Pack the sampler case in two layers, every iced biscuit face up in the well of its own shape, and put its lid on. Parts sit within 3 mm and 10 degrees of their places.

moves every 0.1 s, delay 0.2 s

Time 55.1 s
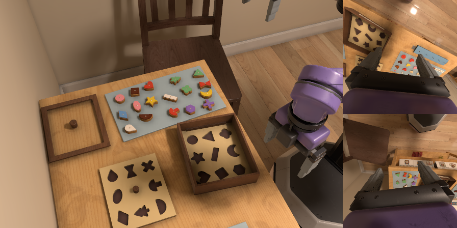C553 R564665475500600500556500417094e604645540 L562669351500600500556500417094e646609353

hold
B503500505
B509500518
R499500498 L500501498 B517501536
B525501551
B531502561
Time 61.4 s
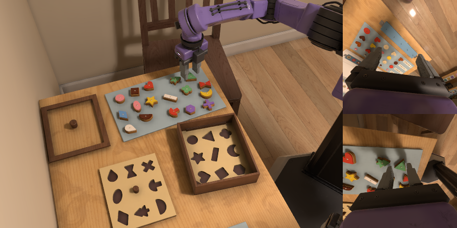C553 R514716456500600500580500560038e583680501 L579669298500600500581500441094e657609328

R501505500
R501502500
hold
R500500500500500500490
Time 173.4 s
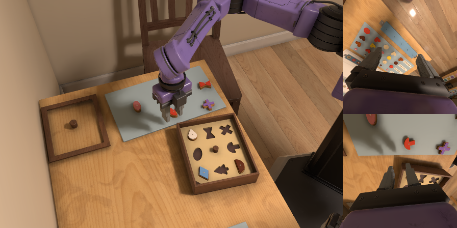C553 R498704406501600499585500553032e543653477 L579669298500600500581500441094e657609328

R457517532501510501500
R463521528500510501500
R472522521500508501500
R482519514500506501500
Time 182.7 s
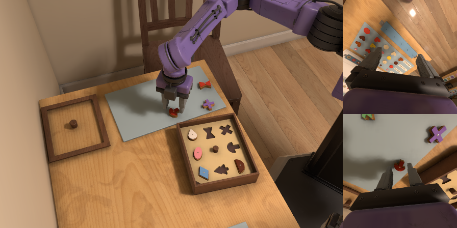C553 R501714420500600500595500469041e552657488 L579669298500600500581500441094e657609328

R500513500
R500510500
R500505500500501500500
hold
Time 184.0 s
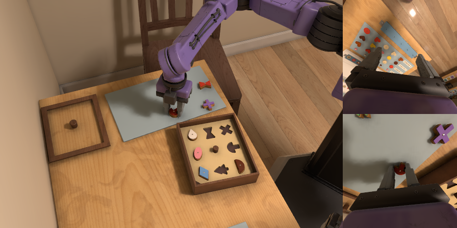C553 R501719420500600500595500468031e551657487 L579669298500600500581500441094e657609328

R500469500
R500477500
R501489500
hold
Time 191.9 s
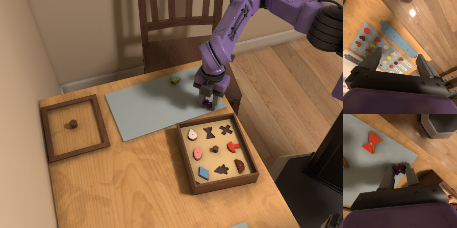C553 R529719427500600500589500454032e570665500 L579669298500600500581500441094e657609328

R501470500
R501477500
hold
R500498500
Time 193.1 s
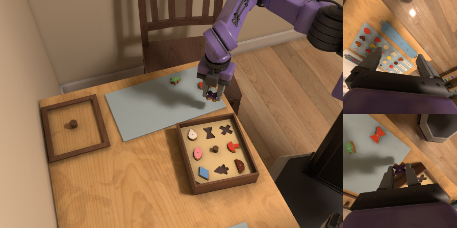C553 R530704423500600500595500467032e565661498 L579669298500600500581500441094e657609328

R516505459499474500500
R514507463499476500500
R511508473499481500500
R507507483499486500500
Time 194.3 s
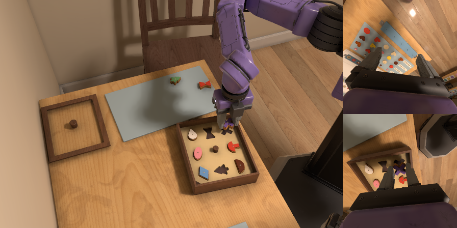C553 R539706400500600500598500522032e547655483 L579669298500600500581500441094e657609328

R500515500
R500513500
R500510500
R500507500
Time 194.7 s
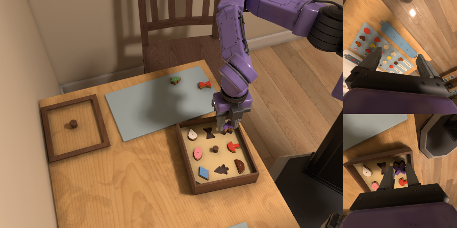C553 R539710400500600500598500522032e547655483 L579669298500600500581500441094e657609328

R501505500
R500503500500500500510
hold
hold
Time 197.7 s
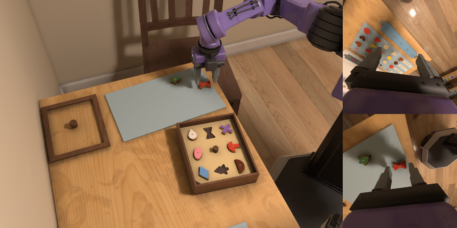C553 R527714449500600500599500516047e588676504 L579669298500600500581500441094e657609328

R500506500
R500513500
R500514500
R500510500e502501500
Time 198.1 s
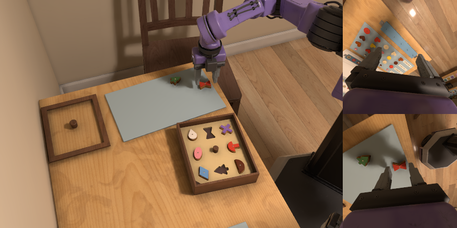C553 R527716449500600500599500516047e588677504 L579669298500600500581500441094e657609328

R500505500
hold
hold
R500500500500500500485
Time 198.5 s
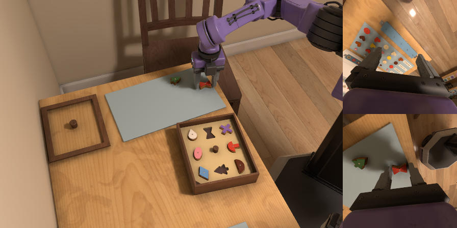C553 R527719449500600500599500516047e589678504 L579669298500600500581500441094e657609328

hold
hold
hold
R501499500
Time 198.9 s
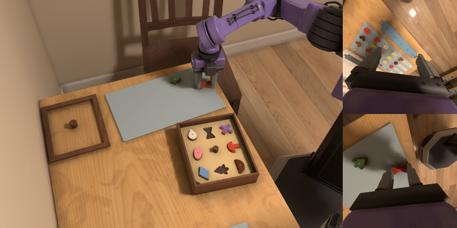C553 R527719449500600500599500516037e589678504 L579669298500600500581500441094e657609328

R501492500
R500484500
R500474500
R500470500
R501478500
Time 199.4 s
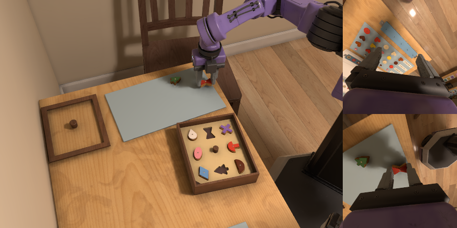C553 R527716449500600500599500516037e588676504 L579669298500600500581500441094e657609328

R500490499
hold
hold
hold
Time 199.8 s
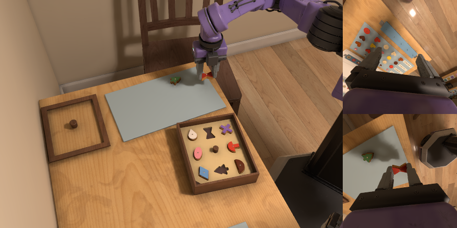C553 R527709449500600500599500516037e586671506 L579669298500600500581500441094e657609328

R501489494500509500500
R501480486500518500500
R500479475500526500500e476475498
R500486467500530500500e471479494
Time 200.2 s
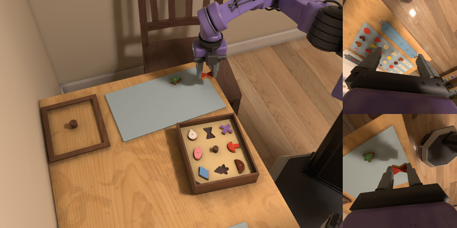C553 R527706447500600500600500510037e586670506 L579669298500600500581500441094e657609328

R499493461500532500500
R499497458499533500500
R500499457499533500500
R500500456499533500500
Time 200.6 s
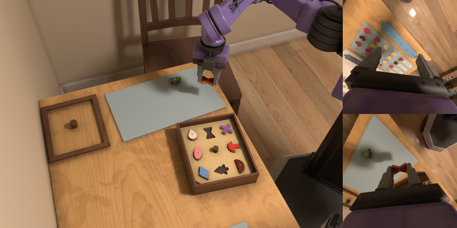C553 R527701435500600501596500472037e575661504 L579669298500600500581500441094e657609328

R500500455499533500500
R500500455500533500500
R500501456500533500500
R500504457500533500500
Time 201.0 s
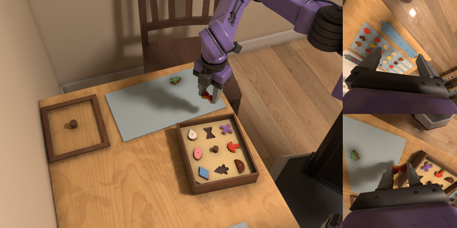C553 R527702419500600500575500434037e561654497 L579669298500600500581500441094e657609328

R499507460499532501500
R499509465499530501500
R500510474499524501500
R500509484499518501500
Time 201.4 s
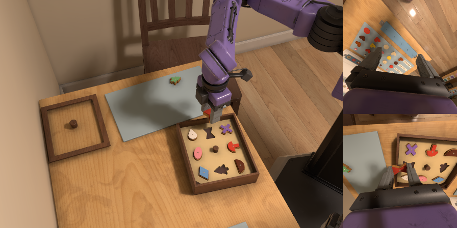C553 R527703403500600501542501409037e549652485 L579669298500600500581500441094e657609328

R500505492499510500500
hold
R500500500500501500500
hold
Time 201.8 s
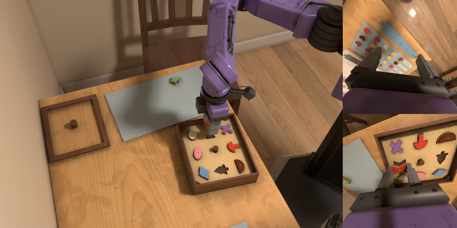C553 R527706397500600500522500402037e544652479 L579669298500600500581500441094e657609328

hold
R500507500
R500514500
R499516500
R500514500
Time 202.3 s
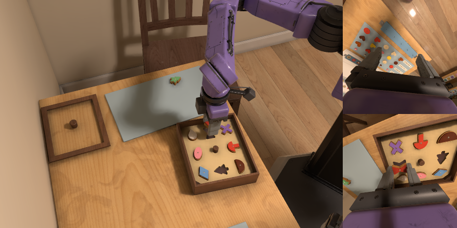C553 R527708397500600500522500402037e544652479 L579669298500600500581500441094e657609328

R500510500
R500507500
R500504500
R500503500500500500510
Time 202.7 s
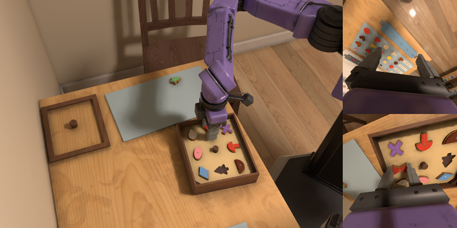C553 R527713397500600500522500402037e544652479 L579669298500600500581500441094e657609328

hold
hold
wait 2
R500500500500500500492
hold
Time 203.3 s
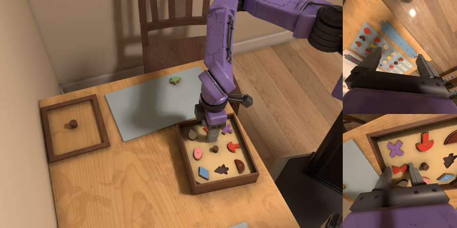C553 R527714397500600500522500402047e544652479 L579669298500600500581500441094e657609328

hold
hold
hold
R501488500
R501478501
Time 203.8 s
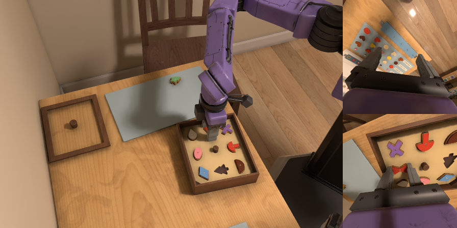C553 R527714397500600500522500402039e544652479 L579669298500600500581500441094e657609328

R499474503
R497479507
R493485516
R489491525
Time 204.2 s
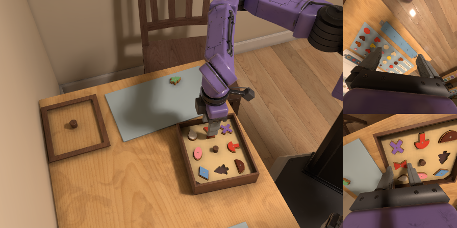C553 R526707398500600500522500402039e544652479 L579669298500600500581500441094e657609328

R484496537
R480498546500499500500
R478500551
R478500552
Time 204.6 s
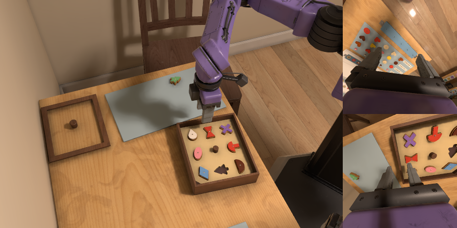C553 R522704408500600500522500402039e549652485 L579669298500600500581500441094e657609328

R478500552
R478501552
R478505552
R478511552
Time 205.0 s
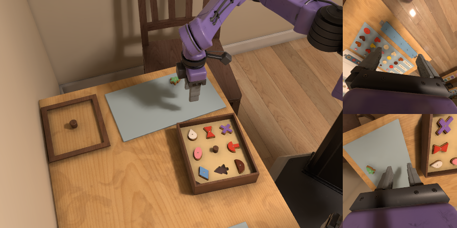C553 R513703427500600499523499403039e560654496 L579669298500600500581500441094e657609328

R479517548
R482521541501499500500
R487521530
R492519520
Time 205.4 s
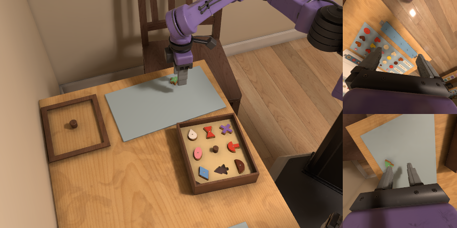C553 R505708446500600500523499403039e568656501 L579669298500600500581500441094e657609328

R496512510500500501500
hold
hold
hold
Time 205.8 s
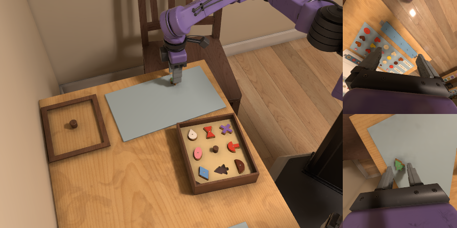C553 R502714453500600500524500403039e570658502 L579669298500600500581500441094e657609328

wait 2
R500507500
R500513500
R500514499
R500510499
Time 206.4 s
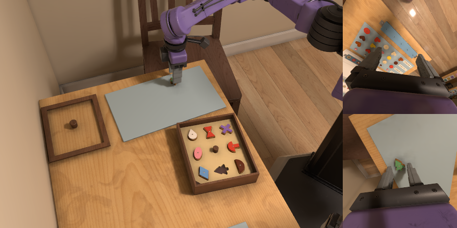C553 R502715453500600500524500403039e571658502 L579669298500600500581500441094e657609328

hold
hold
R500500500
R500500500500500500485
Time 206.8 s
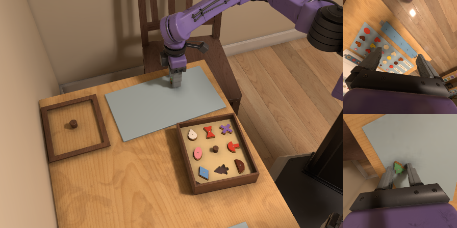C553 R502719453500600500524500403039e570659502 L579669298500600500581500441094e657609328

hold
hold
hold
R501496500500500500495
R501489500
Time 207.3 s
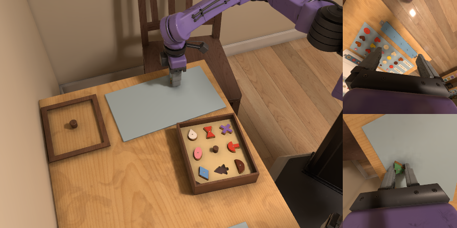C553 R502719453500600500524500403029e570659502 L579669298500600500581500441094e657609328

R500480500
R500471500
R500473500
R500483500
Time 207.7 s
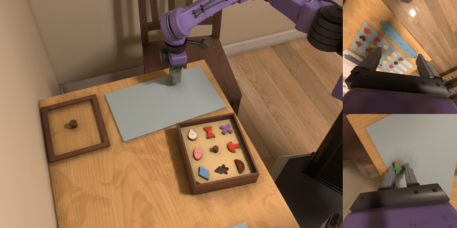C553 R502714453500600500523500403029e570658502 L579669298500600500581500441094e657609328

hold
hold
hold
hold
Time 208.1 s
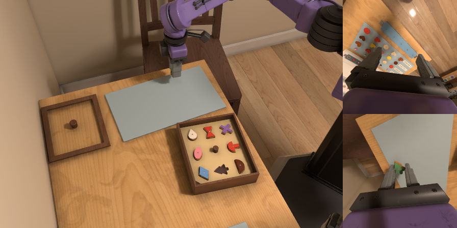C553 R502709453500600500524500403029e570656502 L579669298500600500581500441094e657609328

R503489495500492500500
R505480488500483500500
R508479479500474500500
R511486472500469500500
R512493467500467500500e487505492
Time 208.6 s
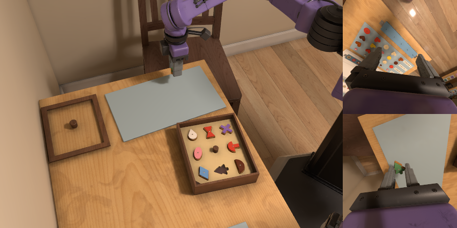C553 R503705451500600500533500405029e570656502 L579669298500600500581500441094e657609328

R513497464500467500500
R514499463500467500500
R515500463500467500500
R515500462500466500500
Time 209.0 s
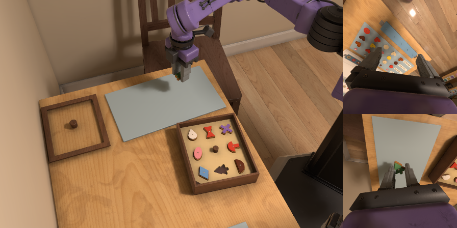C553 R507701440500600500568500426029e566657499 L579669298500600500581500441094e657609328

R514500462500467499500
R514500463500467499500
R514500463499467500500
R514500463499467500500
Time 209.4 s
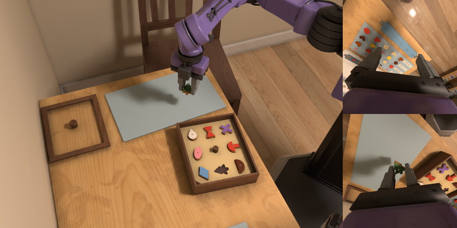C553 R512702426500600501593500462029e559657495 L579669298500600500581500441094e657609328

R514499463499467500500
R514499462500467500500
R514500462500467500500
R514500463500466500500
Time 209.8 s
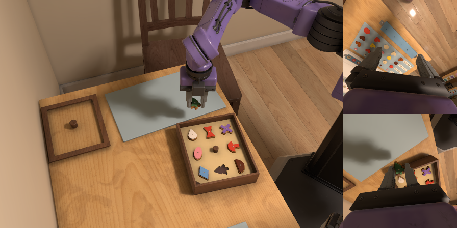C553 R518702412500600500600500504029e552656488 L579669298500600500581500441094e657609328

R514500463499466500500
R514499463499467500500
R514500463499467500500
R514500462499467500500
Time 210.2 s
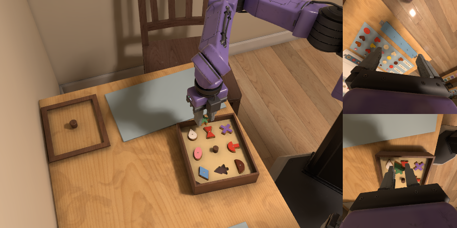C553 R523702398500600500588500547029e544653479 L579669298500600500581500441094e657609328

R514500462499467500500
R514501463500467500500
R514503464500467500500
R513507466499468500500
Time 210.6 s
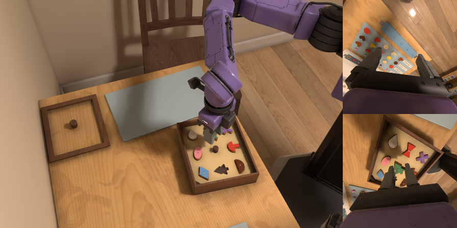C553 R528702384500600500560500580029e537649467 L579669298500600500581500441094e657609328

R511510470499470500500
R508510479499476500500
R505509486499483500500
R503505494499491500500
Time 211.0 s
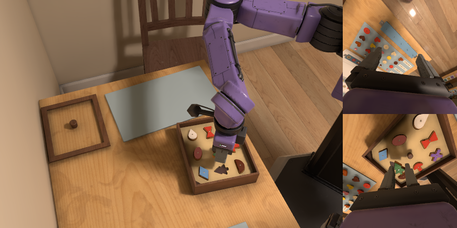C553 R533704371500600500523500597029e533647455 L579669297500600500581500441094e657609328

R501502498
hold
hold
R500507500
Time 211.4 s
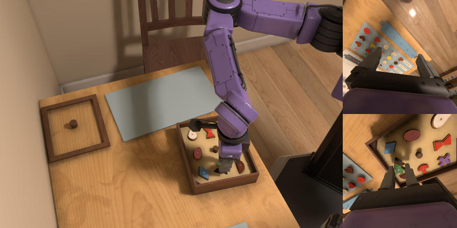C553 R534706367500600500507500600029e533647451 L579669298500600500581500441094e657609328

R500514500
R501517500
R500514501
R500510500
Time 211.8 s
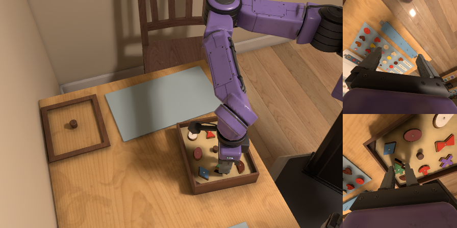C553 R534709367500600500507500600029e533648451 L579669298500600500581500441094e657609328

R500507500
R501504500
R500503500500500500510
hold
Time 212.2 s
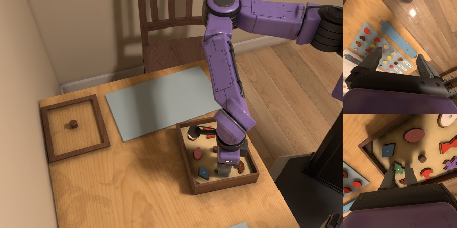C553 R534713367500600500507500600029e533649451 L579669298500600500581500441094e657609328

hold
hold
hold
R501499500500500500492
hold
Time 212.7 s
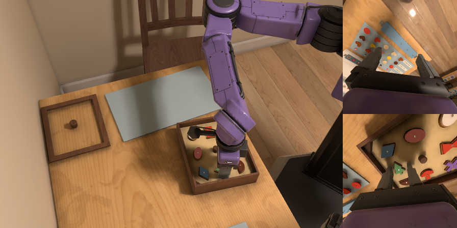C553 R534714367500600500507500600039e533649451 L579669298500600500581500441094e657609328

hold
R500500500
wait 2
R500489501
R498479501500500501500
R491474504500500503500
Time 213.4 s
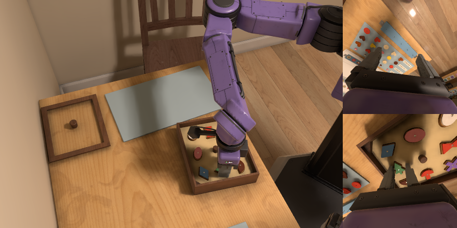C553 R534714367500600500507500600031e533649451 L579669298500600500581500441094e657609328

R481478507501500505505
R466485512501500507500
R453491517501500508500
R444496521501499509500e503506515
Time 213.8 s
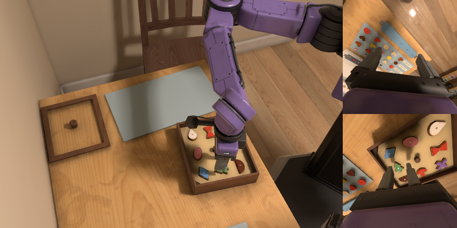C553 R530705369496600500507500600036e533647453 L579669298500600500581500441094e657609328

R439499523501499509500
R438500523501500510500
R437499523501500510500
R437499523501500510500
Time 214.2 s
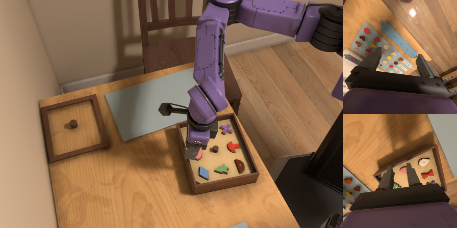C553 R509703377485599501506500600036e534648458 L579669298500600500581500441094e657609328

R437499523501500510500
R437500524500500511500
R437499523500499511500
R436499523500499511500
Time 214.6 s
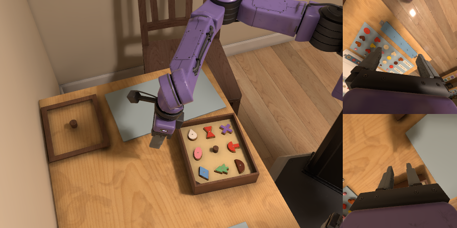C553 R485703385474596502507500600036e535649460 L579669298500600500581500441094e657609328

R437499523501499510500e497503493
R437499523501500510500e497504490
R437499523500500511500e495503486
R436500522500500511500e495503482
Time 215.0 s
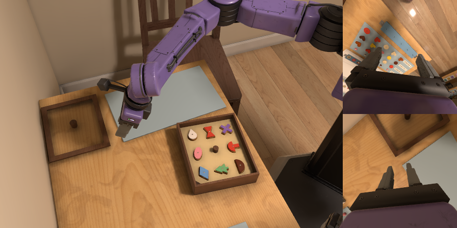C553 R462703394462593502506500600036e535649459 L579669298500600500581500441094e657609328

R438502522500499511500
R443504520501499510500
R449506518501499510500
R462506513500500509500
